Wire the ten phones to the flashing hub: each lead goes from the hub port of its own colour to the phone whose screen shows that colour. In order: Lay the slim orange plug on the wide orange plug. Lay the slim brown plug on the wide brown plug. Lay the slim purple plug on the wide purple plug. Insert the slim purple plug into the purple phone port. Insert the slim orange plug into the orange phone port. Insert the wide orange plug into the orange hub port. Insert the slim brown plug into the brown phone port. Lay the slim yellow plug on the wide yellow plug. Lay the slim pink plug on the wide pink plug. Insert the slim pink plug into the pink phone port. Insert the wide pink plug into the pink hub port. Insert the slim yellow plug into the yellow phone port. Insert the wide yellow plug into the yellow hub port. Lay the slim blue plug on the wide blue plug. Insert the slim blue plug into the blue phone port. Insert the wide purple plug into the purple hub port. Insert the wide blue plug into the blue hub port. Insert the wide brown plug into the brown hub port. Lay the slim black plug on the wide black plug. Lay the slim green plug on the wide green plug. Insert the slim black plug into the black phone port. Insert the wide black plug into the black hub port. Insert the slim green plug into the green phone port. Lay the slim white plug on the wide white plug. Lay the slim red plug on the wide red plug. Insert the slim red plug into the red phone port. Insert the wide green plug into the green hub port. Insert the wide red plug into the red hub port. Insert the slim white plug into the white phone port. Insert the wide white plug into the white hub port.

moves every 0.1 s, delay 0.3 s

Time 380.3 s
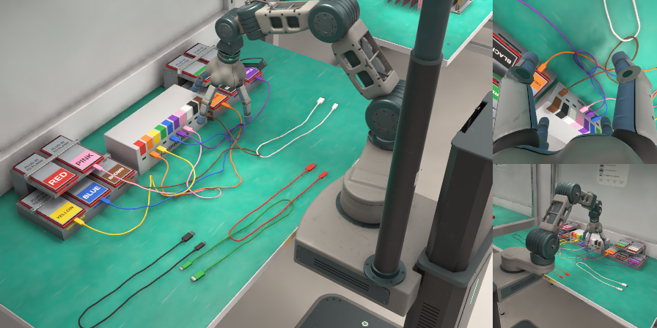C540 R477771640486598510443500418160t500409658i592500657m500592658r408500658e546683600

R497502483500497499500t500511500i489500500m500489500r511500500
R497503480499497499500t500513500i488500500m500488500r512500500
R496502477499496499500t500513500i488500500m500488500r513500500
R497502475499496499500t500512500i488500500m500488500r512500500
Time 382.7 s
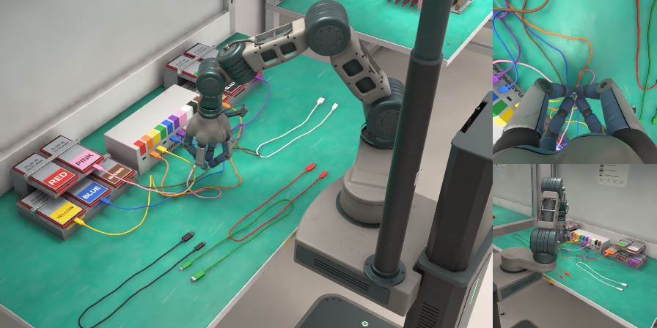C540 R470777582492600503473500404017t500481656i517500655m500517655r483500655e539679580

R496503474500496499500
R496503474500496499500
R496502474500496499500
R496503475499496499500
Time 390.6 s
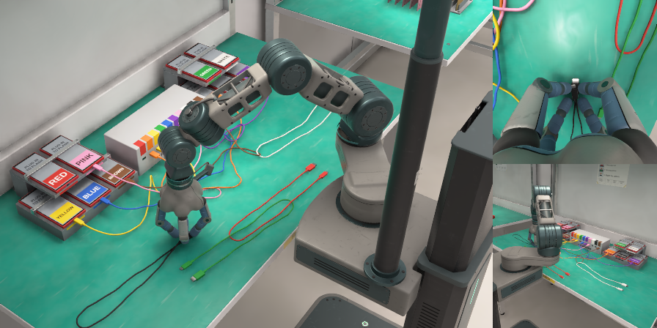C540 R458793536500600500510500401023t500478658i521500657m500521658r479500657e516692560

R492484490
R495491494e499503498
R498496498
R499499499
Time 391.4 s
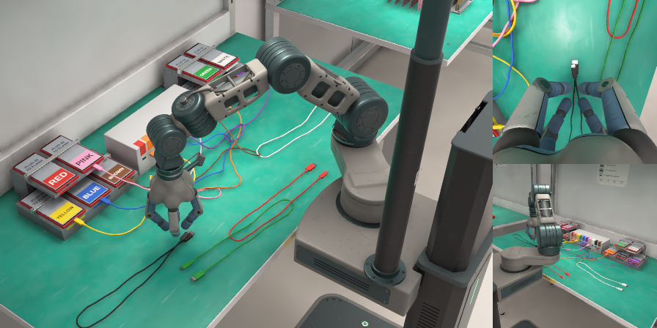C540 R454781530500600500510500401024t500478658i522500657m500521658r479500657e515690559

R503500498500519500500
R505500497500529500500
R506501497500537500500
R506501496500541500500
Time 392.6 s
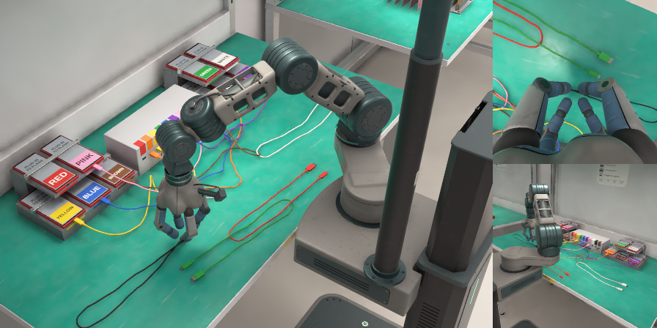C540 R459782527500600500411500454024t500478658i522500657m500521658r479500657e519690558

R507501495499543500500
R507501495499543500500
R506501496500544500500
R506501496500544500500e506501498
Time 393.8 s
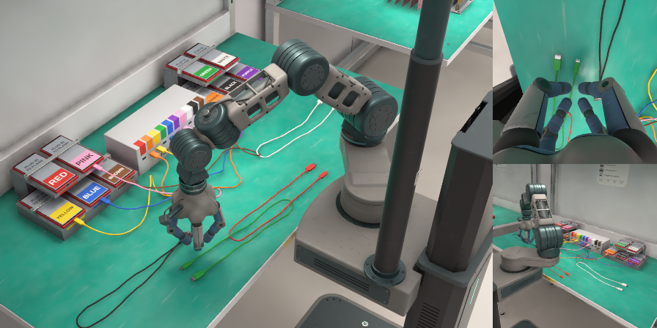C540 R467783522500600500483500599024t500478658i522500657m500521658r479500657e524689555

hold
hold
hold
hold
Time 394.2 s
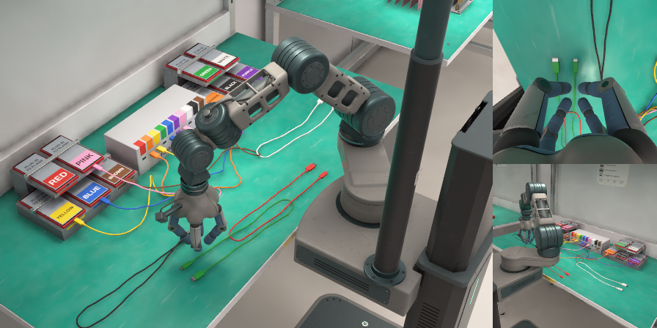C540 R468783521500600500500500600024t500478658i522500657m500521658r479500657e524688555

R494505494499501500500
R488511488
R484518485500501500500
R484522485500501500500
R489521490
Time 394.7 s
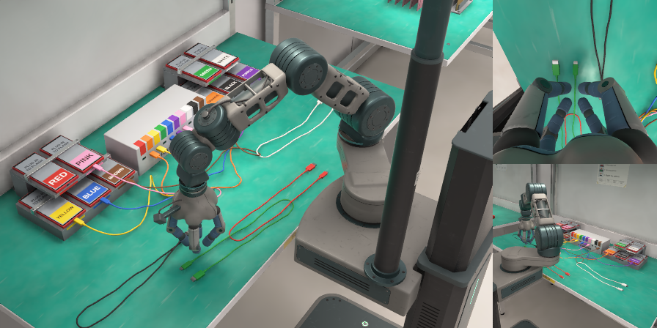C540 R467785520500600500500500600024t500478658i522500657m500521658r479500657e523688555

R495517496
R500511499
R501506500
R500503500
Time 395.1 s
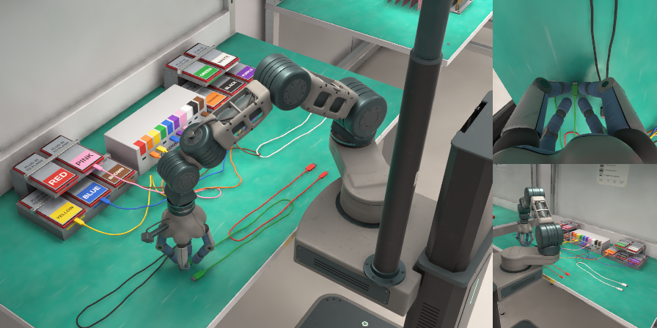C540 R461793514501600500501500600024t500478658i522500657m500521658r479500657e515695550

hold
Rt500506500i495500500m500495500r505500500
hold
Rt500506500i495500500m500494500r505500500
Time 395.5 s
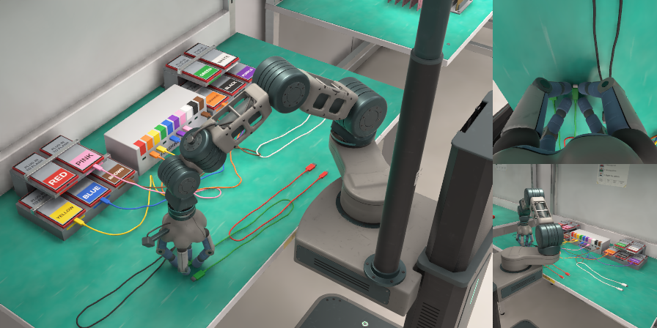C540 R461796514500600500501500600024t500478658i522500657m500521658r479500657e514696550

Rt500502499i499500499m500498499r501500499
Rt500506497i492500496m500491496r508500496
Rm500491495
Rt500506497i492500497r508500497
Rm500493497
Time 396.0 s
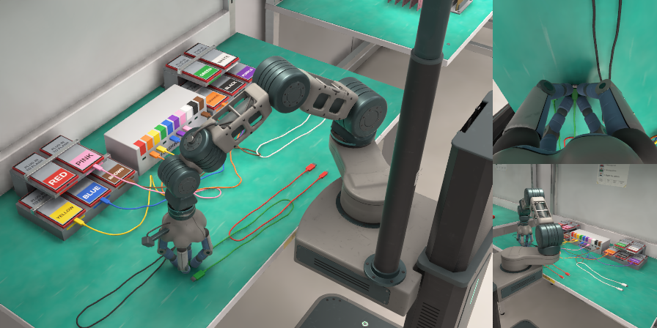C540 R461795514500600499501501600016t500483659i518500658m500518658r482500658e514696550

Rt500504498i494500497m500494497r506500497
Ri493500497m500492497r507500497
Rt500505498i492500496m500491496r508500496
R501501501t500506497i491500495m500490495r509500495
R502495500t500507496i490500494m500489494r511500494
R506489500t500508496i489500494m500488493r512500494
R513486498i487500493m500487493r513500493
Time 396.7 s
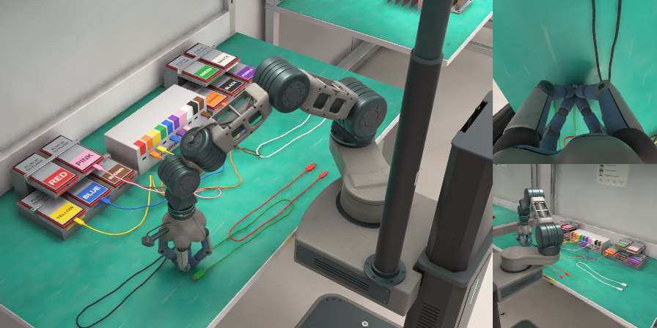C540 R461795514500600500501500600008t500487656i514500656m500513656r486500656e514696550

R520488497500499500500t500509495i486500492m500485492r514500492
R525492496
R525494496
R519497497e509488500
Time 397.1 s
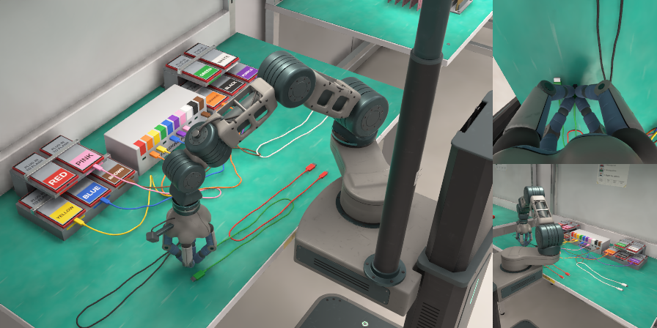C540 R465791514500600499501501600008t500487656i514500656m500513656r486500656e517693550

R512498499e503491500
R505499499e500492501
R502500500
R501500500
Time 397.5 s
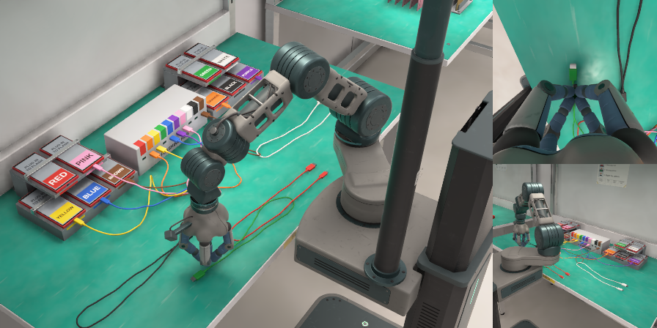C540 R474789513500600500501500600008t500487656i514500656m500513656r486500656e524688551

hold
hold
hold
R495504496
R491507492
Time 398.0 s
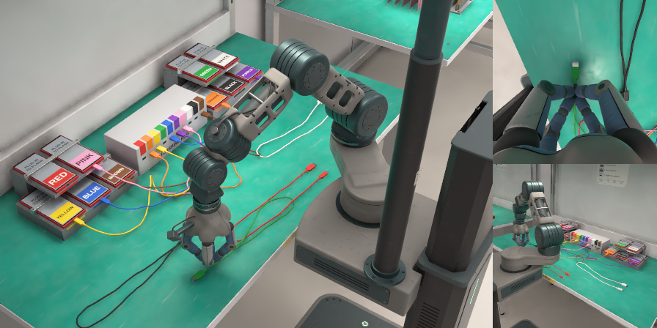C540 R475789512500600500501500600008t500487656i514500656m500513656r486500656e524686551

R490508490
R492507492
R494505494
R496504497
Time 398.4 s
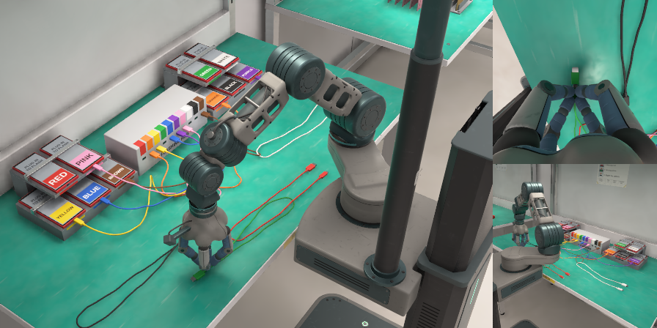C540 R473791510500600500501500600008t500487656i514500656m500513656r486500656e521688550

hold
hold
R500500500
hold
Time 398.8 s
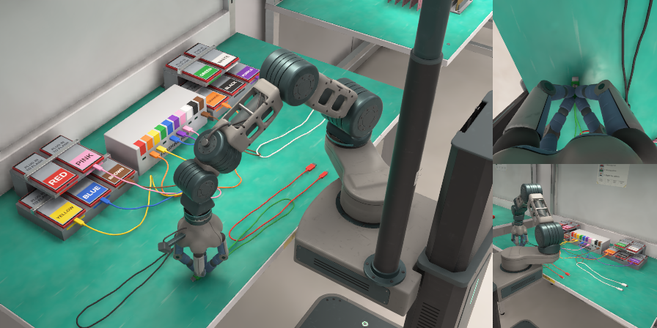C540 R471793508500600500501500600008t500487656i514500656m500513656r486500656e518690547

hold
Rt500505497i491500495m500490494r509500495
Rt500498500i500500499m500500499r500500499
Rt500492501i507500501m500507501r493500501
Rt500491502i508500502m500509502r492500502
hold
R501498500t500494501i508500501m500508501r492500501
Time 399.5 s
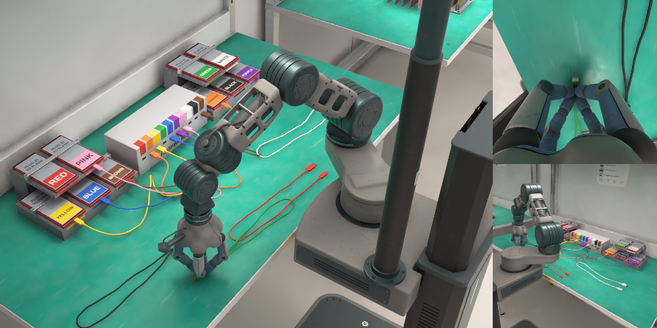C540 R471793508500600500501500600009t500486656i514500655m500513656r486500656e518690547

R503489503t500484500i518500500m500517500r482500500
R506479506t500473500i528500500m500527500r472500500
R509476509t500466500i535500500m500535500r465500500
R511478510t500464500i538500500m500538500r462500500
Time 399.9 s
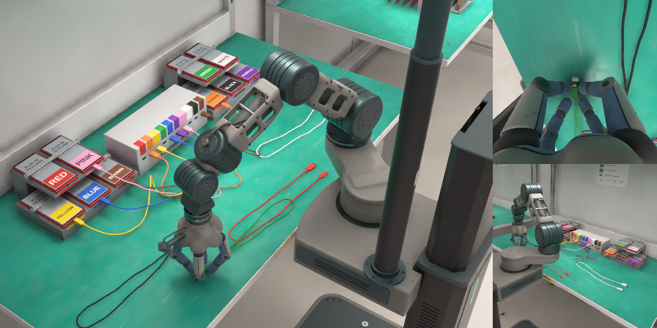C540 R471792508500600500501500600030t500475658i524500657m500524658r476500658e518690548

R509484509t500464499i539500499m500539499r461500499
R506491505t500470500i531500501m500533500r468500500
R502496502i523500499m500523499r477500499
R501499501t500490499
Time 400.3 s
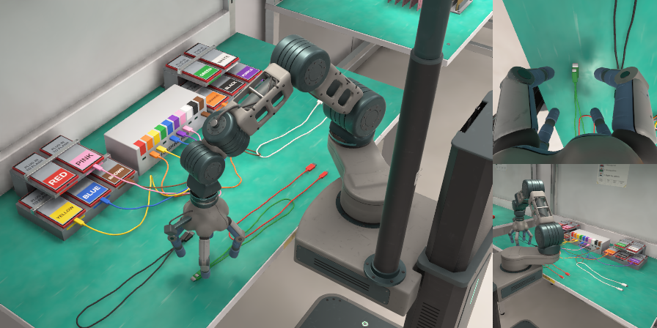C540 R475783512500600499501501600112t500433659i565500658m500564659r435500659e524684552

hold
hold
hold
Ri502500499r498500499
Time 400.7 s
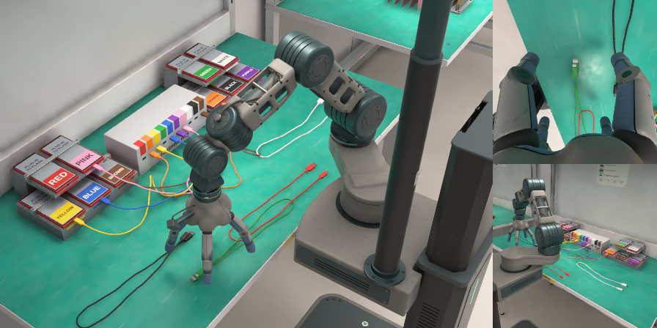C540 R476781513500600500501500600160t500408658i593500658m500593658r407500658e526683553

Ri510500496r490500495
Ri519500490r482500491
Ri520500488r482500490
Ri514500490r483500489
Ri514500489
Rr493500494
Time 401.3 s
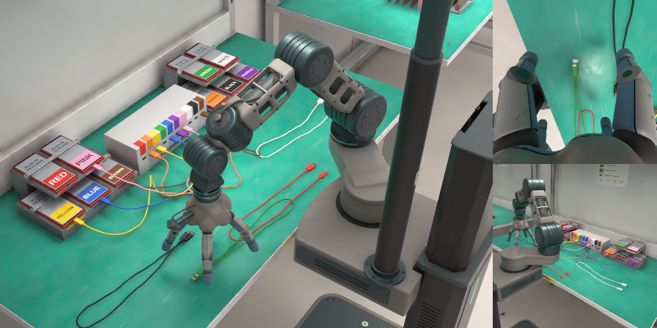C540 R476781513500600500501500600160t500407657i599500655m500594658r401500655e526683553

Rr494500495
Rr495500495
R500499501500499500500t500512500m500488500
R499499502500498500500i501500499
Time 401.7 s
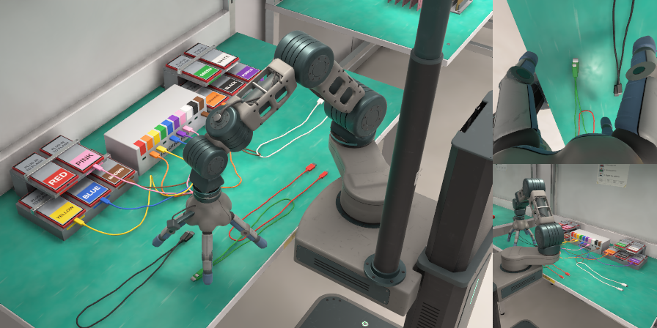C540 R476781513500600500501500600160t500407657i619500642m500594658r382500643e526683553

R498499502500498500500t500511499m500490499
R498499502500497500500t500511499m500490499
R499499502500497499500t500512500m500489500
R499499502500497499500t500513500m500489500
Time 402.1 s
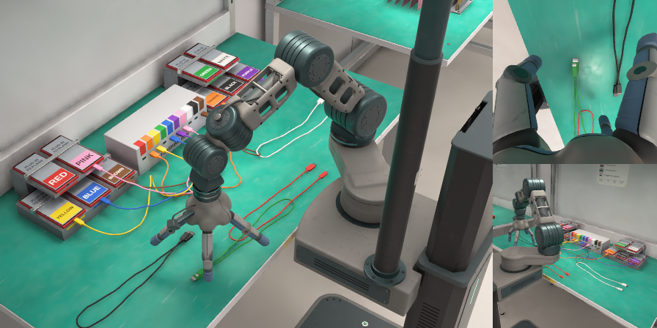C540 R475781513500600500499500600149t500416658i623500638m500585658r376500639e526683553

R498499502500497500500t500513500m500488500
R498499503500497500500t500512500m500489500
R498499503500497500500t500512500m500489500
R498499503500497499500t500512500m500489500
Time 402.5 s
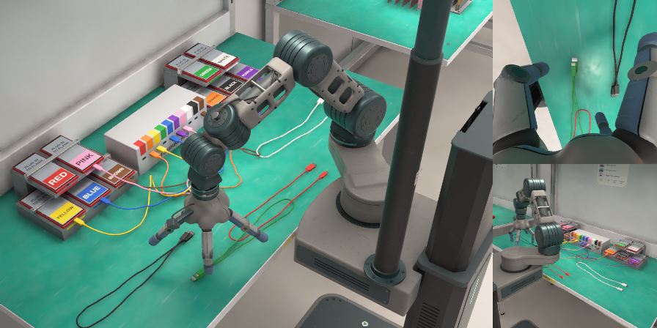C540 R475781514501600500495500600123t500431657i624500638m500573658r376500638e525683554

R498498503500496499500t500512500m500488500
R498498503500496500500t500512500m500488500
R498499504501496500500t500512500m500488500
R498499504501496499500t500512500m500488500
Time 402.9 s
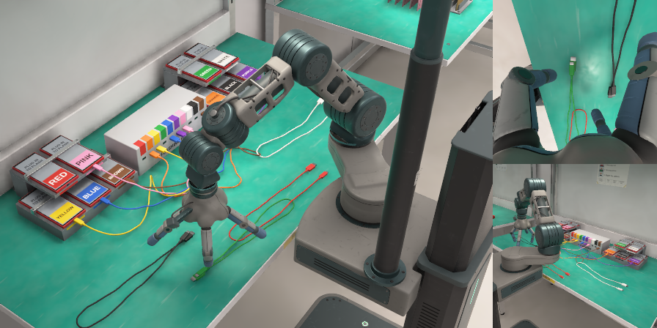C540 R474780515501600500490500600094t500446657i624500638m500559658r376500638e525683554

R497499504500495499500t500512500m500487500
R497498504500495499500t500512500m500487500
R497498504500495500500t500512500m500487500
R497499504500494500500t500505500m500487500
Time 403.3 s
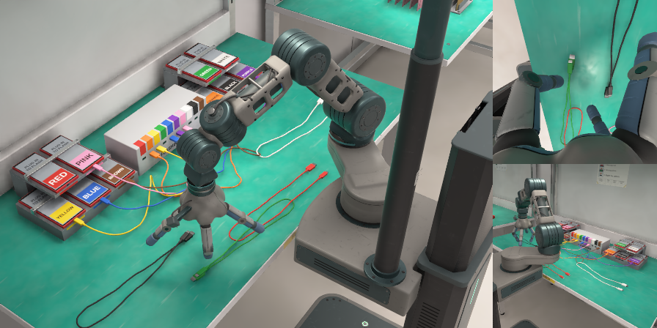C540 R473780517502600501484500599064t500462657i624500638m500545658r376500638e524682555

R497499505500494499500t500505500m500488500
R497499505500494499500t500504499i499500501m500495498
R497499505500493499500t500503500i501500500m500496499
R497499506501493499500t500503498i499500501m500493497
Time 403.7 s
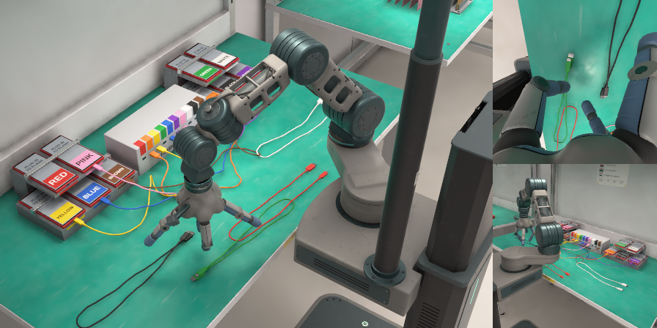C540 R472779519503600501476500597035t500476657i624500638m500530658r376500638e523682555

R496499506501494499500t500500501i501500500m500498501
R496499505500494499500t500504499i498500501m500496498r501500500
R497499505500494499500t500498501i500500499m500502501r500500499
R497499506500494499500r499500499
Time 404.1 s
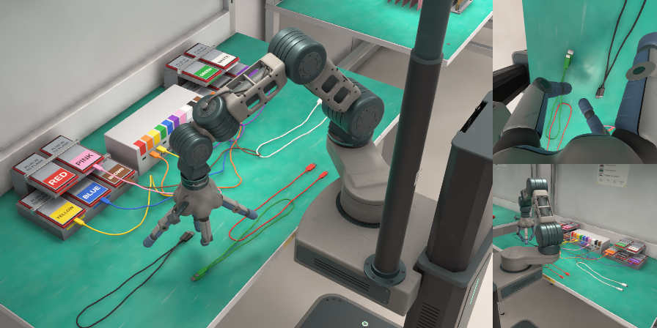C540 R470779521504600501467500594023t500479657i624500638m500522657r376500638e522682556

R496499505501493500500i501500499
R496500505501493500500t500499500i499500501m500501501
R497500505500494499500i499500502
R496500506500494499500i500500501
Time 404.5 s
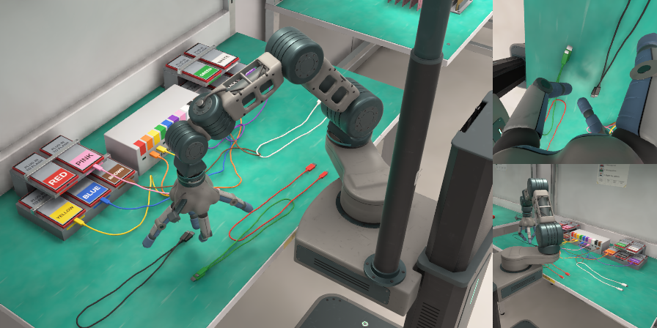C540 R469778523505600502459500591021t500480657i623500638m500520656r377500638e521683557

R496499505501493499500i501500499
R497499505501493499500
R497500505501494500500
R497500506500494500500
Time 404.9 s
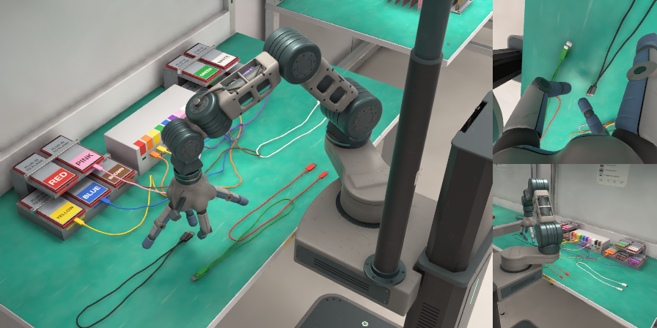C540 R467778525506600503451500587024t500478657i623500639m500522657r375500637e520683557

R497500505500494499500
R496500505501494499500
R496500505501493499500
R497500505501493500500
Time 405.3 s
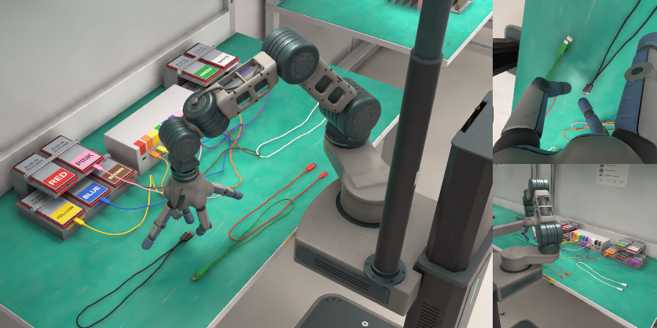C540 R466778528506600505441500581024t500478657i624500638m500522657r375500637e519683557

R497500506501494500500
R497500505500494499500
R496500505500494499500
R496500506501493499500
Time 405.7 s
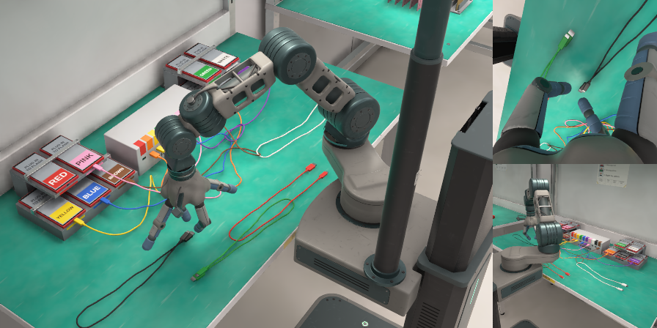C540 R464778530507600506433500575024t500478657i624500638m500522657r375500637e517683557

R495500508502490499500
R492500512502485499500e498504500
R492500513501484499500
R494500510501489500500
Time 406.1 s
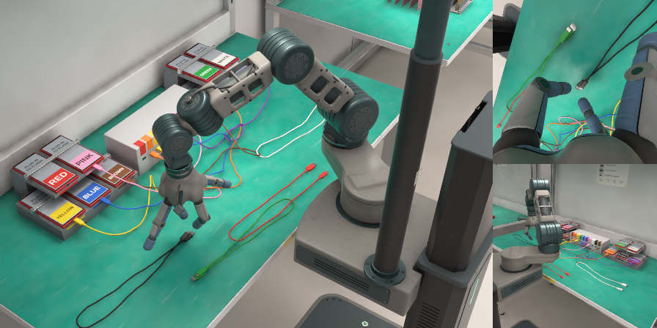C540 R463778532508599508427500568024t500478657i624500638m500522657r375500637e516684558

R496500504501494500500
R498500502501497500500
R500500501
hold
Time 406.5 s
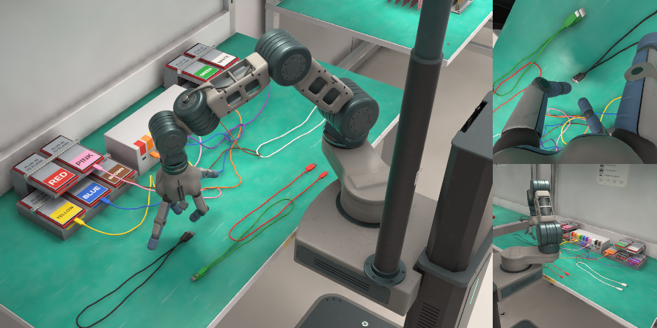C540 R460778537507599511415501553024t500478657i624500638m500522657r375500637e515685558

hold
hold
R496509493
R492519485
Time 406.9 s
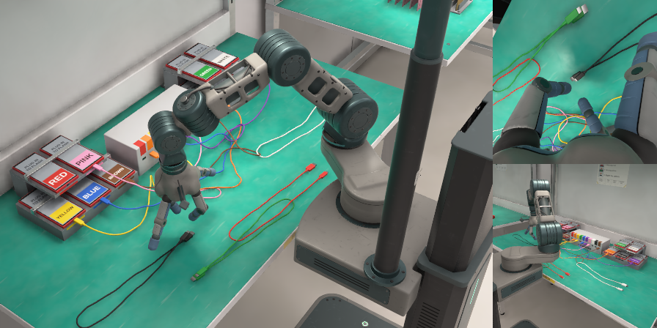C540 R459778538507599512413500550024t500478657i624500638m500522657r375500637e515685558

R491530484
R494535488500501500500
R497529494
R499520498
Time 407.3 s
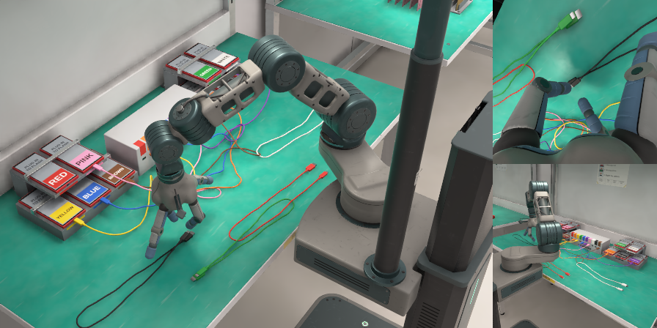C540 R458782535507599512413500550024t500478657i624500638m500522657r375500637e512687555

R500511499
R501506500
R500503500
hold
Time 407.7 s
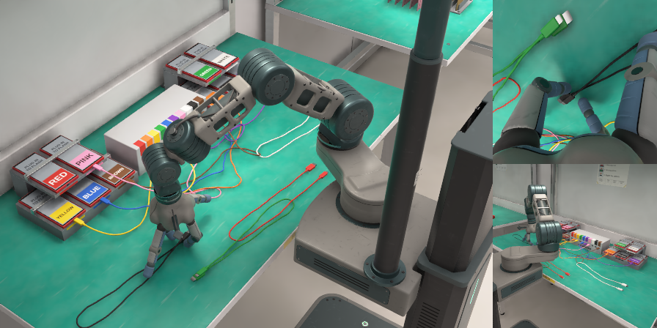C540 R456795531507599512414500551024t500478657i624500638m500522657r375500638e506693552

hold
Rt500504500m500495500
hold
Rt500505500m500495500
Rt500505500m500494499
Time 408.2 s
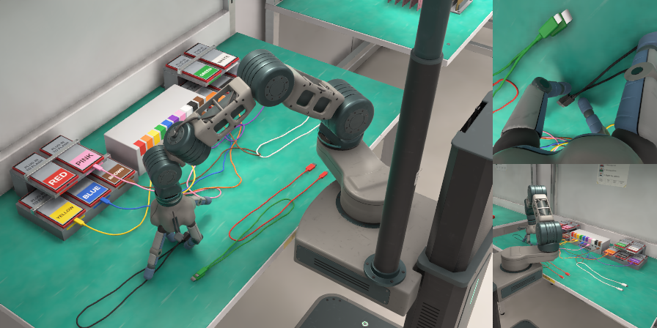C540 R456796531507599512414500551024t500478657i624500638m500521657r375500638e506693552

Rt500505500m500494499
Rt500505500m500494500
Rt500505500m500495500
Rt500505500m500495500
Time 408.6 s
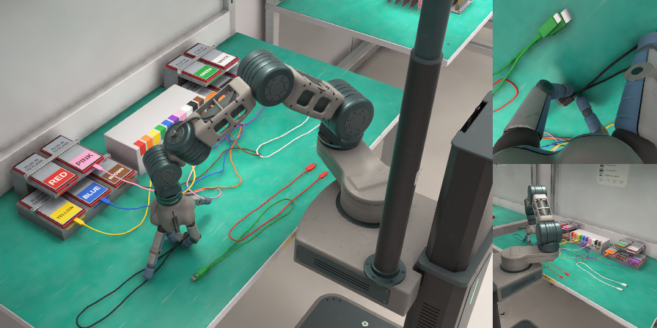C540 R456796531507599512414500551013t500485657i624500638m500516658r375500638e506693552

Rt500505500m500494500
Rt500504498m500494497r501500501
Rt500514492i497500503m500479488r505500505
Rt500522486i494500506m500467477r507500506
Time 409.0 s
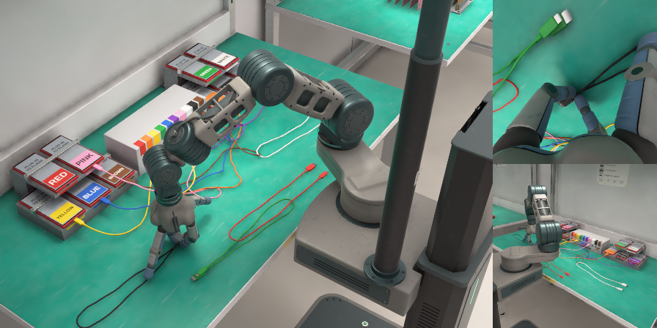C540 R456795531507599512414500551003t500490658i624500638m500512658r375500638e506693552

Rt500525484i493500506m500464473r507500506
Ri492500506r507500505
Rt500524484i493500506r507500505
Rr507500505
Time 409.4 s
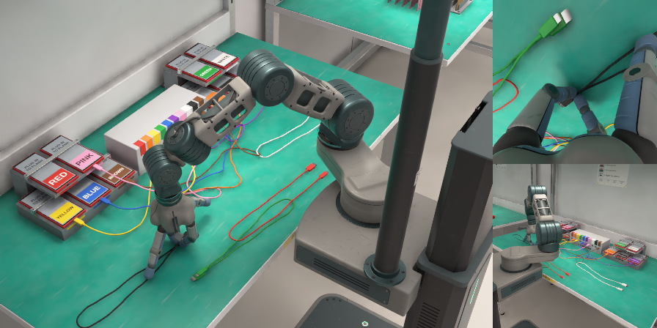C540 R456796531507599512414500551000t500491658i621500641m500510658r381500642e506693552

Ri493500505r507500505
R501498501i493500506r507500505
R501487502r507500504
R503475506501498499500t500522486i493500505m500468477r506500503
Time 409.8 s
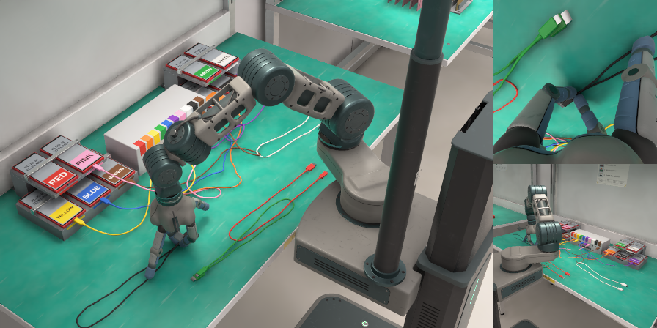C540 R456796531506599511414500551000t500491658i619500642m500510658r388500647e506693552

R511473520501493499500t500518490i494500504m500474483r505500503
R520479537501487500500i495500503r505500503
R526488550500484500500t500516491i493500504m500477486r505500502
R529495555500482499500t500518489i493500504m500473482r502500501e534485527
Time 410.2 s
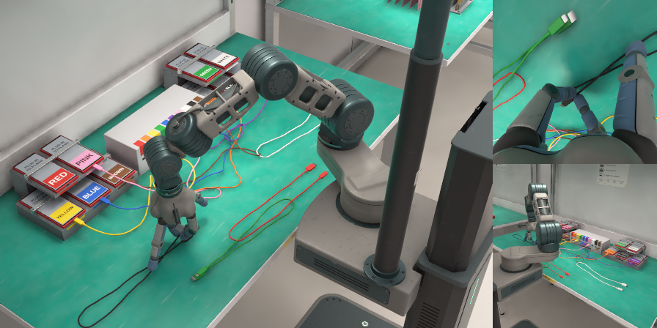C540 R457789533507599512412500548000t500491658i612500648m500510658r397500653e508690553

R529499556501482499500t500520487i494500504m500470479r501500500
R530500556501482500500t500522485i494500503m500467476r501500500
R530501556501481500500t500524483i497500501m500464473
R530500556501481500500i499500500
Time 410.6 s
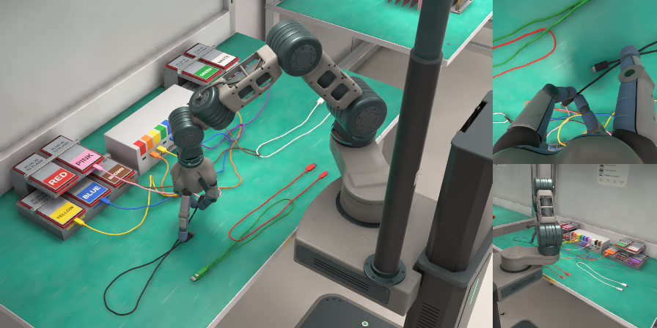C540 R467784554504599514403500526000t500491658i604500653m500511658r401500655e521682564

R530500556501481500500t500524484i498500501
R529500556501481499500i497500501
R529500557501482499500
R529500557501482500500e530496518
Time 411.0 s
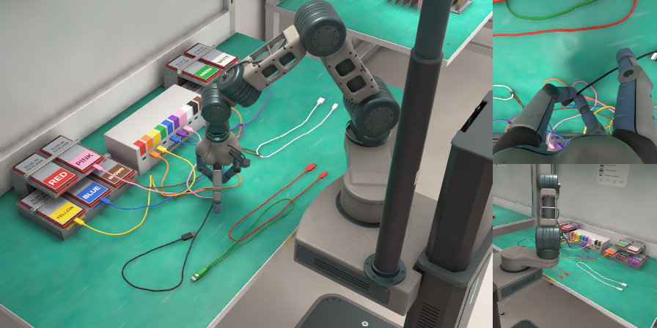C540 R480784579499599515400499498000t500491658i600500654m500510658r402500656e535676574

R530500556501481500500e528499517
R530499556501481500500e525500517
R529499556501481500500
R529500557501481501500
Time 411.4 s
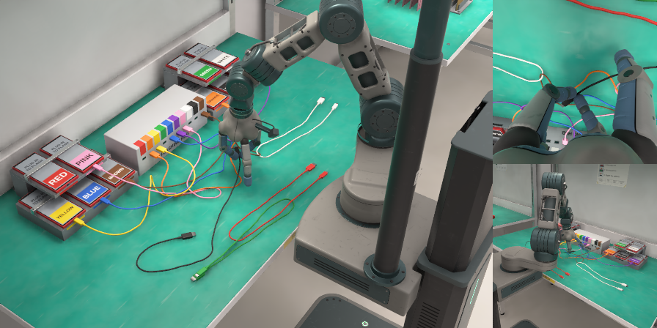C540 R492785603495599515404500471000t500491658i597500656m500510658r403500656e547673583

R530500556501481501500
R530500556501482500500
R529500556501482500500
R528500557501481501500
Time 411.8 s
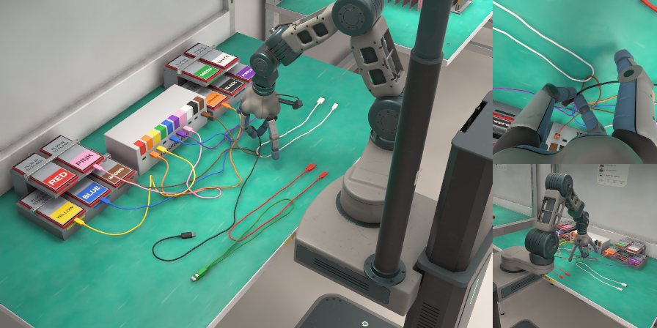C540 R504785627490599513416499446000t500491658i597500656m500510658r402500656e557673591

R522501558501482501500
R511502557501484500500e502519532
R489505548501490500500
R473507537
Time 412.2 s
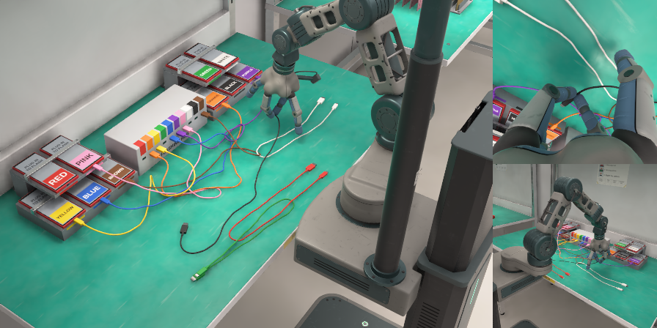C540 R515785649487599511431499427000t500491658i597500656m500510658r402500656e563676601

R467507525501499500500
R473507517
R483504510
R490502506
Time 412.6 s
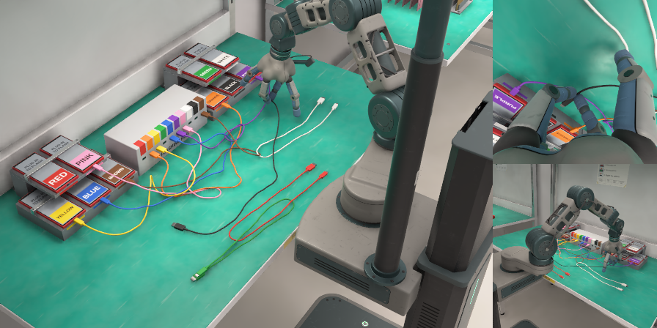C540 R510787671485598509444499417000t500491658i597500656m500510658r402500656e559684614

R495501503
R498501501
hold
hold
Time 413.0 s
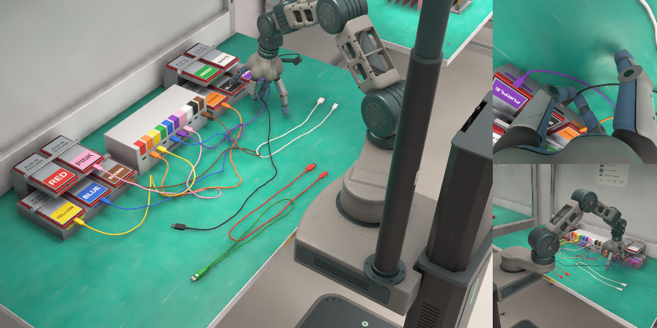C540 R504788675485598510444500417000t500491658i597500656m500510658r402500656e552689619

hold
R492500506500500501500
R484500512
R484501512
R490500507500501500500
